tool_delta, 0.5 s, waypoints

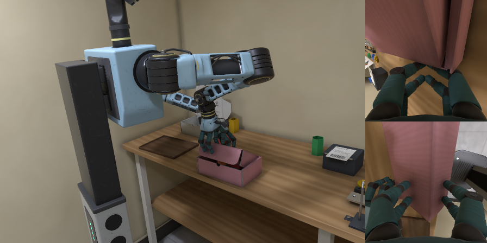R 84 477 1117, 10 99 11, -67 15 -73, 62, tips 18 -38 131, 19 40 131, -19 41 131, -19 -38 131. L 163 560 1229, 36 78 -51, -58 62 54, 0, tips 19 7 130, 19 -6 130, -19 -9 130, -19 4 130. Base. Camera 1410, -3 31 95, 100 10 0

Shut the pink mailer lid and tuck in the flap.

R500497504502500500485t500500500i500495501m500496501r500500500 L500500500t500491496i500514493m500514494r500486493 B500500500
